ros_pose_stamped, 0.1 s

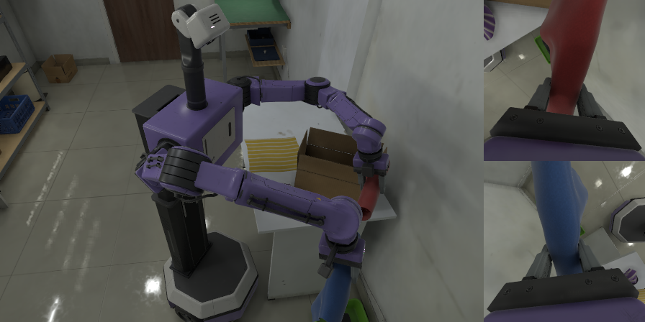R 625 -240 358, 21 2 -98, -97 -8 -21, 50. L 631 111 339, 31 -1 -95, 95 -3 31, 50. Base. Camera 597 -700 1102, -35 64 -68, 88 48 -1
right_pose: {position: {x: 0.6246, y: -0.2398, z: 0.3581}, orientation: {x: -0.730, y: 0.675, z: -0.071, w: 0.078}}
right_gripper: {position: 0.0497}
left_pose: {position: {x: 0.6313, y: 0.1111, z: 0.3385}, orientation: {x: 0.711, y: 0.686, z: 0.107, w: 0.112}}
left_gripper: {position: 0.0498}
base: {forward: 0.0000, left: 0.0000, turn_left: 0.000}

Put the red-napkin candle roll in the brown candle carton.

right_pose: {position: {x: 0.6239, y: -0.2396, z: 0.3594}, orientation: {x: -0.730, y: 0.675, z: -0.071, w: 0.078}}
right_gripper: {position: 0.0397}
left_pose: {position: {x: 0.6305, y: 0.1113, z: 0.3397}, orientation: {x: 0.711, y: 0.686, z: 0.107, w: 0.112}}
left_gripper: {position: 0.0397}
base: {forward: 0.0000, left: 0.0000, turn_left: 0.023}
